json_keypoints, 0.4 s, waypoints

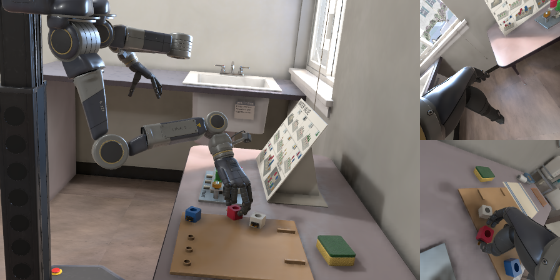R 532 -287 42, 0 0 -100, 46 -89 0, 47, tips 15 16 125, 24 78 125, 7 78 126, -10 41 66, -21 39 59. L 244 438 205, 0 0 -100, -100 0 0, 96, tips 15 12 123, 21 -106 124, 4 -106 125, -13 -107 122, -28 -104 102. Base. Camera 305 -1387 556, 12 95 -28, 99 -10 8
{"right": {"points": [531.5, -287.7, 162.1, 516.5, -257.5, 42.1, 547.5, -317.4, 42.0], "thumb": [15.0, 15.6, 124.7], "index": [23.6, 77.6, 125.4], "middle": [6.5, 78.2, 125.6], "ring": [-10.3, 40.7, 65.6], "little": [-21.3, 38.6, 59.5]}, "left": {"points": [244.6, 437.8, 325.4, 186.3, 437.9, 205.5, 302.3, 437.9, 205.3], "thumb": [15.1, 12.0, 123.1], "index": [21.1, -105.7, 124.2], "middle": [4.0, -106.2, 125.3], "ring": [-12.5, -106.9, 121.5], "little": [-28.1, -104.4, 102.2]}, "base": [0.0, 0.0, 0.000]}

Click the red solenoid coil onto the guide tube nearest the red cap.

{"right": {"points": [531.5, -287.8, 157.2, 518.2, -260.7, 37.2, 545.9, -314.4, 37.3], "thumb": [15.0, 21.6, 124.7], "index": [23.6, 73.6, 125.4], "middle": [6.5, 73.2, 125.6], "ring": [-10.4, 40.6, 65.7], "little": [-20.9, 38.6, 59.5]}, "left": {"points": [244.6, 438.0, 325.2, 186.3, 438.1, 205.3, 302.3, 438.1, 205.1]}, "base": [0.0, 0.1, 0.000]}
